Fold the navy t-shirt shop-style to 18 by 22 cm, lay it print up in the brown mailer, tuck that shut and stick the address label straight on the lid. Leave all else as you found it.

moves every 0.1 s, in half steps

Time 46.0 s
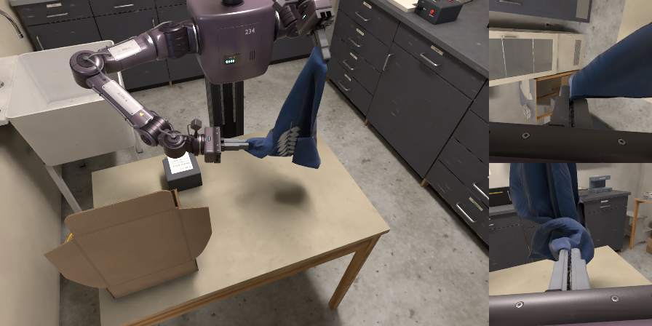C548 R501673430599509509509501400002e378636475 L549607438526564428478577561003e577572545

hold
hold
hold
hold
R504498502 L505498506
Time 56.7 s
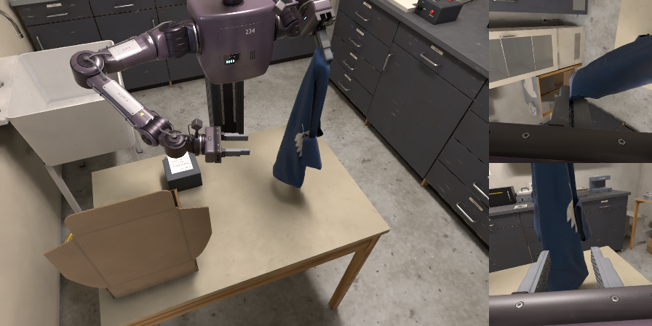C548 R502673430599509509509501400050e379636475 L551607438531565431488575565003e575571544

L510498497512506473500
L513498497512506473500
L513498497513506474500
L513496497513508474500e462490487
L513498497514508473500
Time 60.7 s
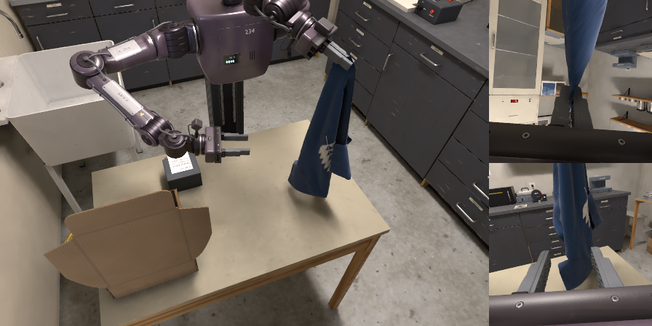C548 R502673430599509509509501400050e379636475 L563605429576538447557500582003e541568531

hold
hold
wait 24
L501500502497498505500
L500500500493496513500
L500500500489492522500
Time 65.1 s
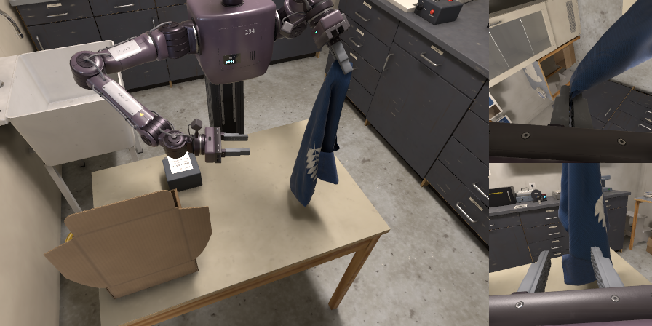C548 R502673430599509509509501400050e379636475 L559606421546568443498565576003e558572527

L498498497485488530500
L496496495485490530500
L496498495484490528500
L496498495484488528500
L496498495485488530500
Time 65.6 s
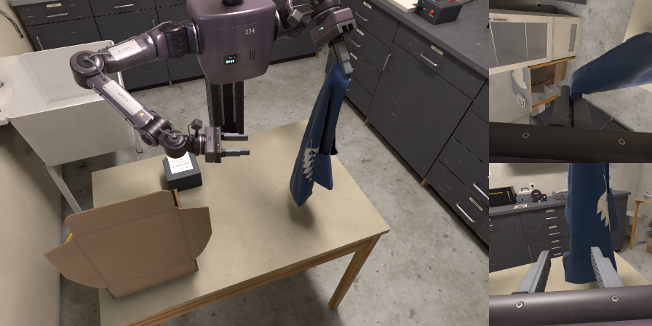C548 R502673430599509509509501400050e379636475 L558605419534570437471571564003e566573528

L496496495485490530500
L498498497487488528500
L498498497490486529500
L498498497495484529500e500508490
L496500498500482528500
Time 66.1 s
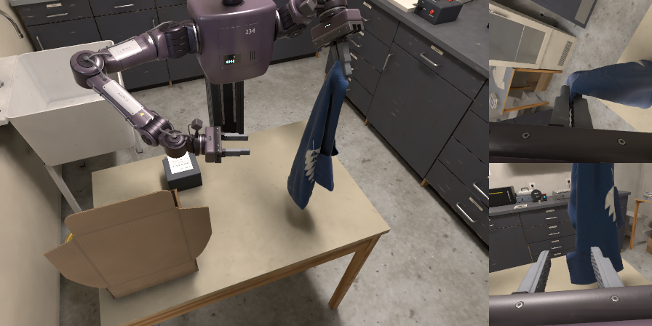C548 R502673430599509509509501400050e378636475 L557605417522572434444565552003e572576528

L497498500501480527500e484498490
L497498500501480527500
L497498500500482528500
L499500498501482530500e493504488
L502500499502480529500
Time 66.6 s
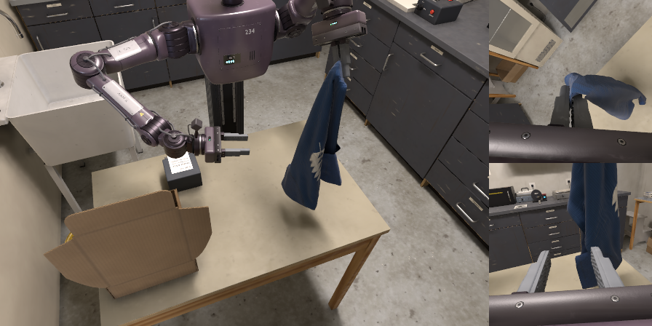C548 R502673430599509509509501400050e378636475 L556605416514577438421546540003e570576526

L497498500501480527500e490504487
L494498499500482528500
L494498499501482530500e498504488
L499498498502480529500
L499498498501480527500
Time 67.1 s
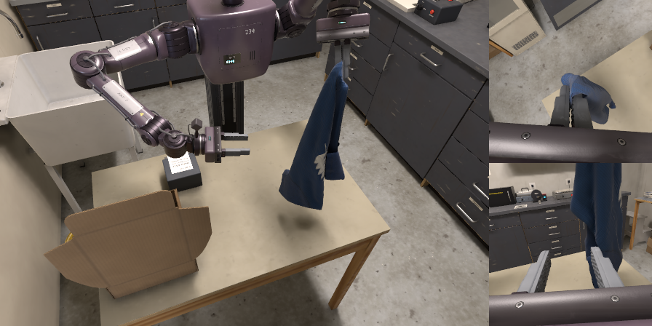C548 R502673430599509509509501400050e378636475 L554605414504581441405522524003e569577524

L497498500500482528500e505508491
L497498500500482528500
R501498504 L497498500501482530500
L497498500501482530500
L497498500502480529500e503506495
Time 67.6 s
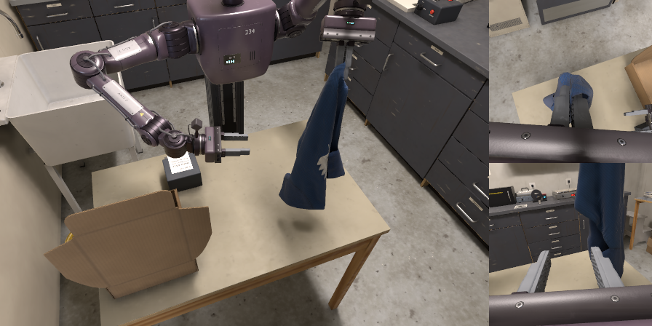C548 R502673430599509509509501400050e378636475 L553605413492580441400495506003e572580522

L496498498502480529500
L494494499500482528500
L497496500500482528500
L499498498501480527500
L498498497501480527500
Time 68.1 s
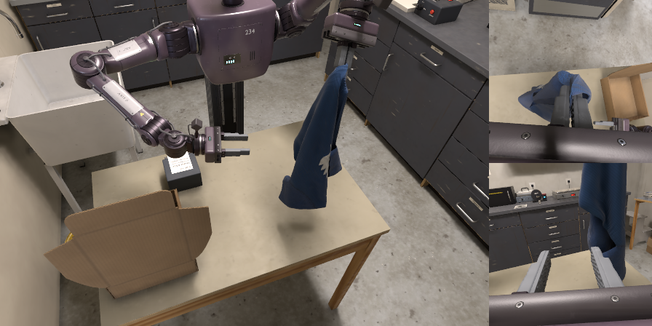C548 R502673430599509509509501400050e378636475 L552605412482578440406469488003e576583521

L496496498501482527500
L497498500501486524500
L498496501499488518500
L500498503500492513500
hold
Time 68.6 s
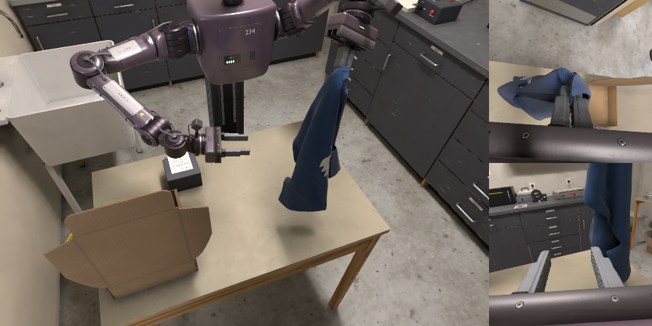C548 R502673430599509509509501400050e378636475 L551604410475574438416451476003e581586521

L500498503
hold
hold
hold
hold
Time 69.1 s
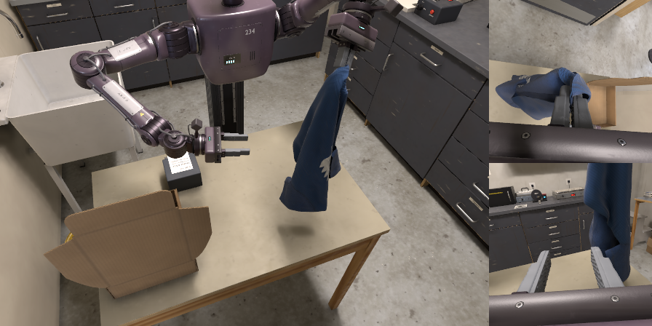C548 R501673430599509509509501400050e378636475 L551604410475574438416451476003e580586521

hold
hold
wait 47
R505496506494502505500 L498498504
R509494508489506512500 L494498502
R513490513487508518500 L487498500
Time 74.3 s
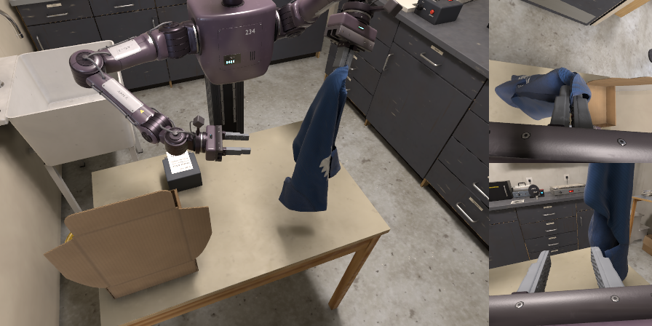C548 R502673430599513506507497400050e378635476 L550604410475574438416451476003e580586520

R515488516485510522500 L484498500
R515488516481512525500 L483500498
R515488516481512525500 L485500497
R515488516481512525500 L485500497
R514488514481512525500 L485498497
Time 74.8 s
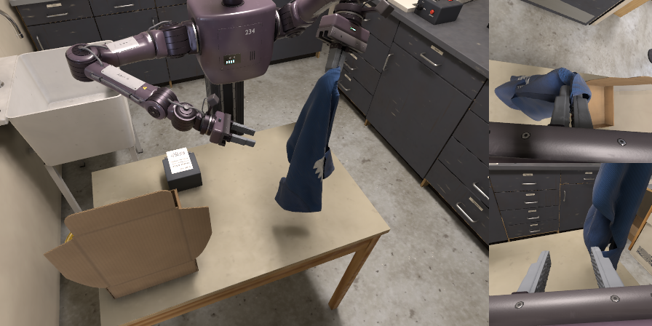C548 R506670434593535492498481402050e376632479 L545604408475574438416451476003e577586518

R514488514481512525500 L483498498
R514488517481512525503e518466484 L483498498
R514486517481512525500 L485498497
R514486514483512524500 L486498498e488496494
R514486514484512525500 L484500500e488496494
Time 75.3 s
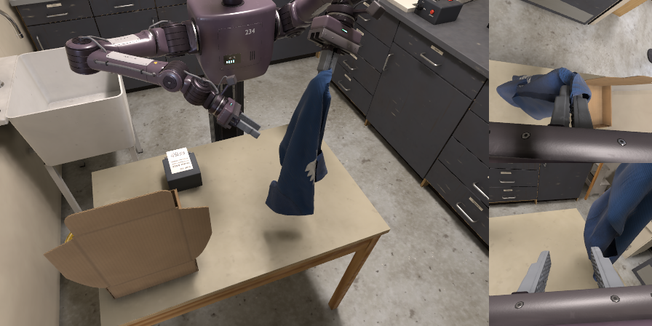C548 R510667437581552474494463407053e380623475 L540604406475574438416451476003e574585517

R514486514483512526500 L483500498
R512486516481510525500 L485498497
R512484516481510525500 L485498497
R512484516481512525500 L483498498
R512486516481512525500 L484498500
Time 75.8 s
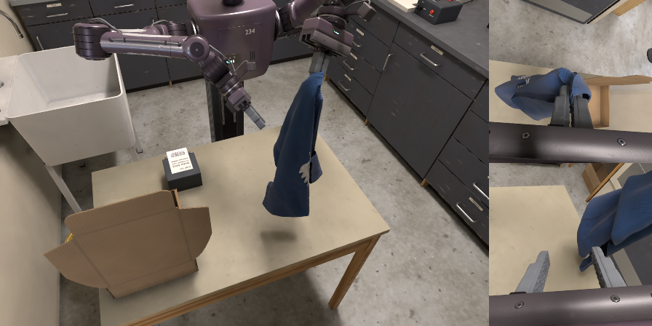C548 R513663441563563456495446416053e395607468 L536604405475574438416451476003e571585515

R511486514483512524500 L484498500
R510484513483510521500 L486498498
R507488509487508516500 L490498500
R503492508493506511500e541468506 L493500501
Re519484505
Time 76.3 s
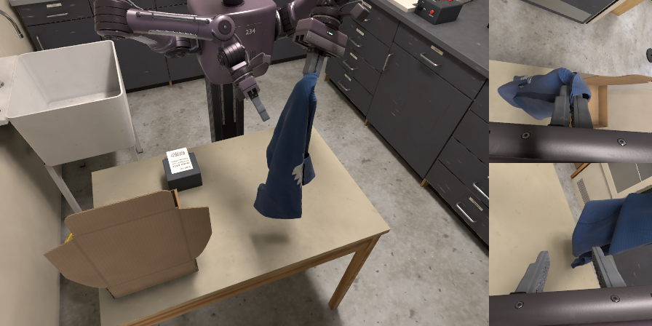C548 R515660443548566442498435424053e413592467 L532604404475574438416451476003e568585513

R500498503498500501500
hold
hold
L501498504
hold
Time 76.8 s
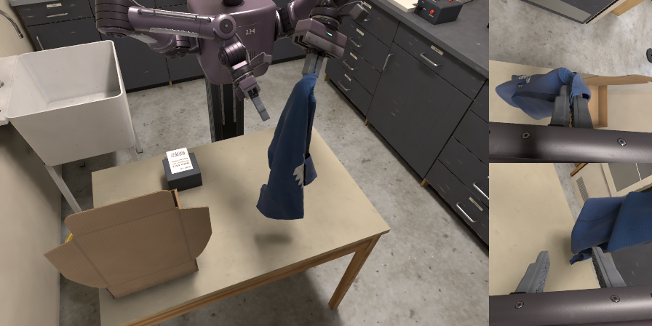C548 R515660443547566442498435424053e414592468 L532604403475574438416451476003e568585513

hold
L499496506
hold
L501498504
hold
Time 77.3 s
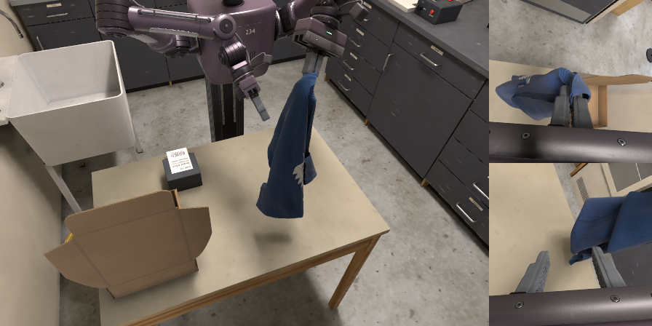C548 R515660443548566442498435424053e414592468 L532604404475574438416451476003e568585513

hold
hold
hold
hold
hold
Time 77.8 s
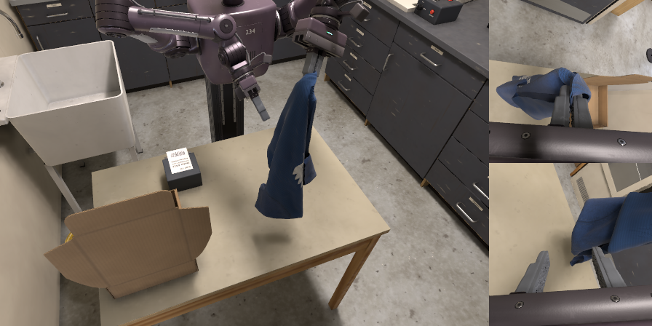C548 R515660443548566442498435424053e414592468 L532604404475574438416451476003e568585513

hold
hold
hold
hold
hold
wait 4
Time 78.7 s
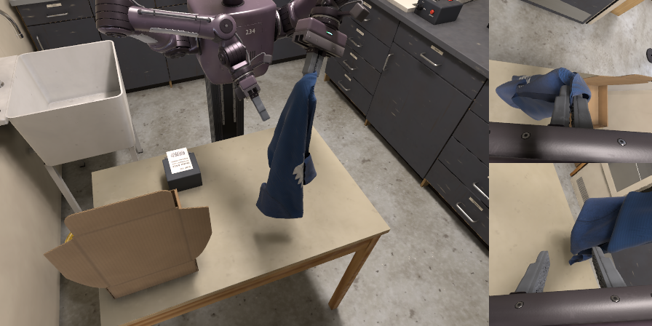C548 R515660443548566442498435424053e414592468 L532604404475574438416451476003e568585513

hold
hold
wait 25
L504500505494498502500
L507500505485496504500
L513500507479494506500
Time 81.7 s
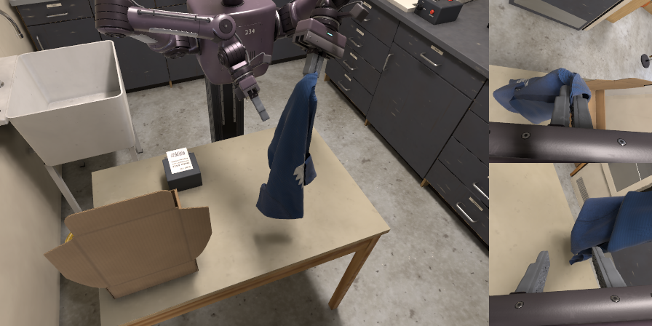C548 R515660443548566442498435424053e414592468 L533604404475569432417448478003e574586515

L516498508473494508500
L516496508471494508500
L516496508471494508500
L513496507471494508500e552530527
L511498507471494508500e547532527
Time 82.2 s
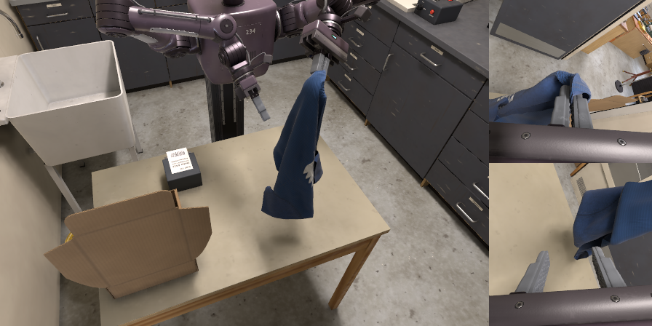C548 R515660443548566442499435424053e414592468 L538604405476546415423438488003e592595523

L512496508471494508500e545542518
L513496507471494508500e543554509
R500498503 L513496507472494507500e539560504
L513496507472494507500e533556507
L511494507471494508500e530548512
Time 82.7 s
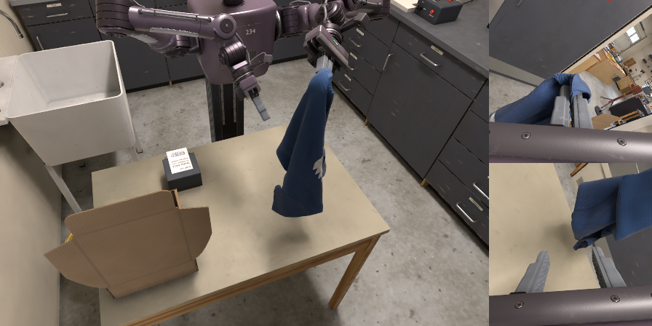C548 R515660443547566442498435424053e414592468 L542603407479520404428431501003e603608527

L509492508471494508500
L510492510472494507500
L510496510476496511500
L508498507488498520500
L505498506496500527500
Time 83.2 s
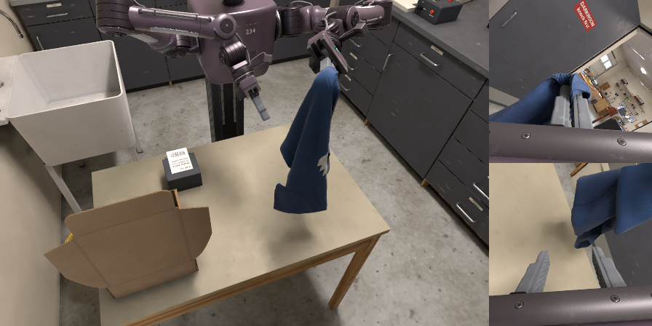C548 R515660443547566442499435424053e414591468 L545602408483500402437423512003e609617531

L502496506501502530500
L502498506504504530500
L503498508502504529500e506530498
L503500508501502530500e505540493
L505500506501502530500e504542492
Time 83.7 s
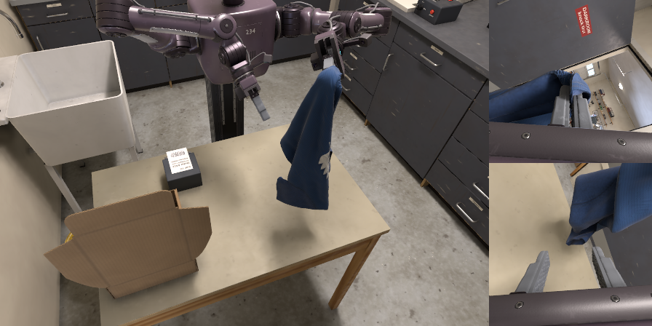C548 R515660443547566442499435424053e414592468 L546603409481496402461408511003e610624532

L502498506502502529500e500558484
L501498507504502530500e496574475
L502500506502502532500e489586473
L504498505501502530500e484588474
L505498506501502530500e477582475
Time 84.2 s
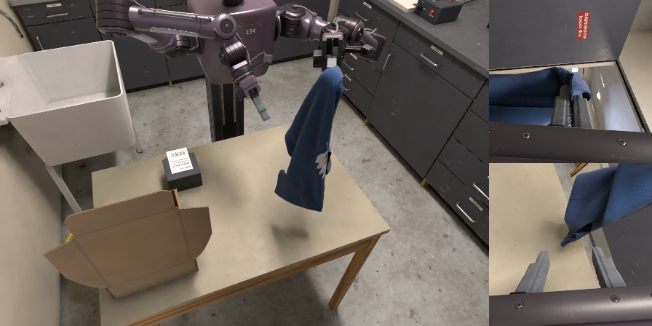C548 R515660443547566442499435424053e414592468 L547603410480493402489401509003e609644526

L503496508501502530500e468578472
L503496508502502529500e462576471
L502496506502502529500e458572472
L502498506502502532500e453568473
L502498506502502532500e449564474
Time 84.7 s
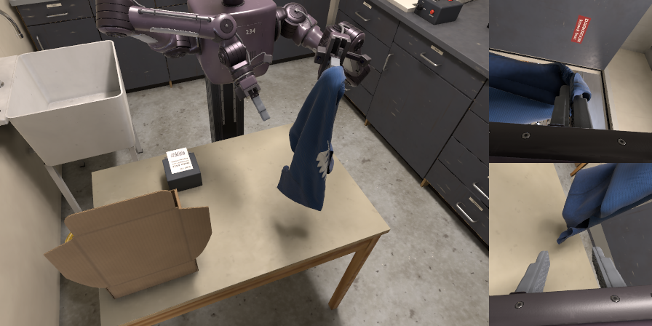C548 R515660443547566442499435424053e414592468 L549603412481490402518402507003e599664519

L502496506502502529500e443560474
L502496506502502529500e439556475
L502496506501502530500e436550477
L502498506502500529500e438542480
L502498506503500526500e442534482
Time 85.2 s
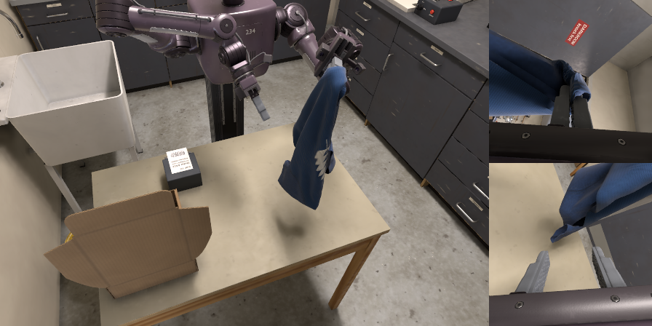C548 R515660443547566442498435424053e414591468 L550603413482487402544410504003e583679513

L501498504501502520500e454524488
L501496504500502513500e470514491
hold
L500498503
hold
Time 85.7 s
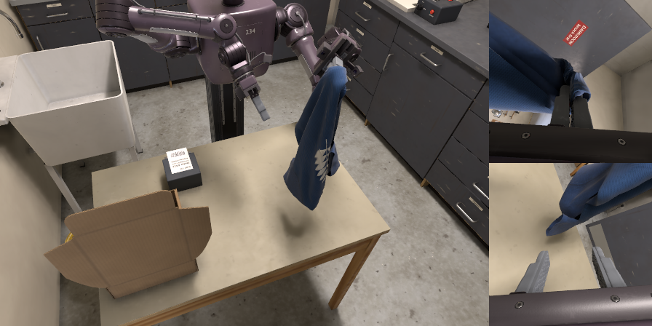C548 R515660443547566442499435424053e414592468 L550603413482486403551414503003e576683511

hold
hold
hold
hold
L497498502
hold
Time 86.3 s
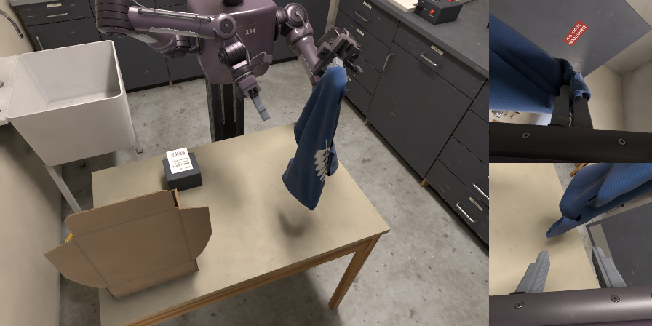C548 R515660443547566442498435424053e414592468 L550603413482486403551414503003e576683511

hold
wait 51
R500498503 L500496503
R500490503e500494497 L500488503e496490498
R500474503e500478497 L500474503e496476498
R500460503e500466497 L498460504e499462498
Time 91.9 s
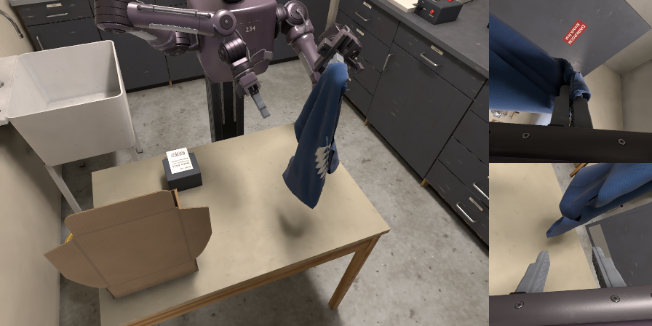C548 R515656443548566442498435424053e414589468 L550599412482486403551414503003e575680511

R500450503e500460500 L498448504e499452493
R500448503e498460501 L498448504e499452493
R500456503e499462498 L500456503e499458498
R500460503e500464497 L500460503e498462501
R500462503e502464496 L500462503e498462501
